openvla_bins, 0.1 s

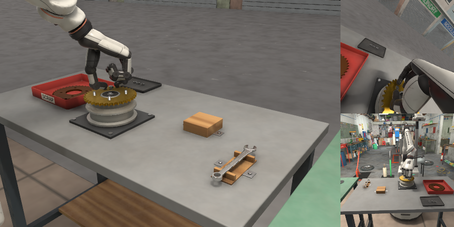R -177 -72 1013, 1 92 38, 85 -21 49, 8, tips 24 45 154, 25 88 157, 9 62 105, -14 57 94, -30 56 84. Base. Camera 409, -1 -92 -39

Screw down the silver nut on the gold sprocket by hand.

128 128 128 127 116 122 15 128 128 128 128 128 128 128 128 128 128 128 128 128 128 128 128 128 128
